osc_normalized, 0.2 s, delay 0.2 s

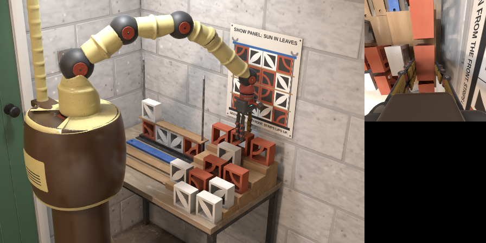R 736 -258 222, 0 0 -100, 100 6 0, 49. Base. Camera -917 -1638 1255, 61 67 -41, 74 -67 1

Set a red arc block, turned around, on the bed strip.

[-0.113, 0.005, 0.263, 0.000, 0.000, -0.155, 0.43, 0.000, 0.000, 0.000]
